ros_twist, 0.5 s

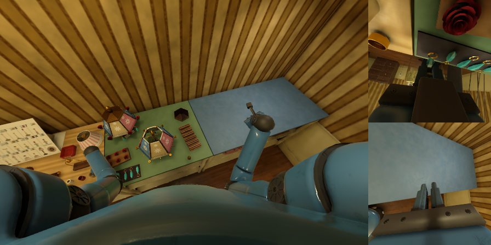R 489 -430 326, 60 -32 -74, 29 -77 57, 13. L 248 488 50, -57 -16 -81, 33 -94 -5, 17. Base. Camera 99 -3 934, 54 -3 -84, -6 -100 0

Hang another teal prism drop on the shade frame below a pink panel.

right_twist: {linear: {x: 0.000, y: 0.000, z: 0.000}, angular: {x: 0.00, y: 0.00, z: 0.00}}
right_gripper: {position: 0.013}
left_twist: {linear: {x: 0.095, y: -0.199, z: 0.051}, angular: {x: 0.41, y: -0.40, z: 0.38}}
left_gripper: {position: 0.012}
cmd_vel: {linear: {x: 0.000, y: 0.000}, angular: {z: 0.000}}
